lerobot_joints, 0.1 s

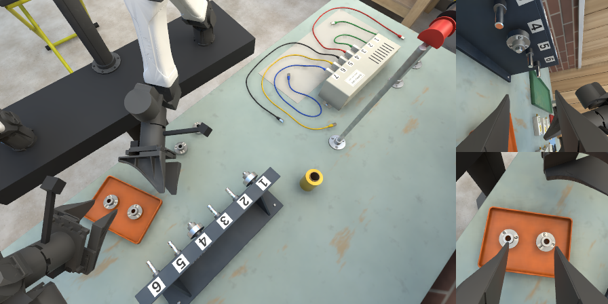R joints -1 35 86 78 63 54, 384 -198 110, -27 45 -85, 86 51 0, 56. L joints 53 35 130 -65 106 -99, 439 -60 120, 79 -59 -17, 2 -26 97, 56. Camera 635 -35 638, -33 23 -92, 61 79 -2
{"right_j1.pos": -1.0, "right_j2.pos": 35.2, "right_j3.pos": 85.7, "right_j4.pos": 77.6, "right_j5.pos": 63.4, "right_j6.pos": 53.8, "right_grip.pos": 75, "left_j1.pos": 53.3, "left_j2.pos": 35.2, "left_j3.pos": 130.1, "left_j4.pos": -64.9, "left_j5.pos": 106.2, "left_j6.pos": -98.5, "left_grip.pos": 75}

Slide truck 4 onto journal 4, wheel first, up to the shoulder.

{"right_j1.pos": -1.0, "right_j2.pos": 35.2, "right_j3.pos": 85.7, "right_j4.pos": 77.6, "right_j5.pos": 63.4, "right_j6.pos": 53.8, "right_grip.pos": 74, "left_j1.pos": 53.7, "left_j2.pos": 34.6, "left_j3.pos": 131.0, "left_j4.pos": -64.9, "left_j5.pos": 106.7, "left_j6.pos": -98.5, "left_grip.pos": 74}
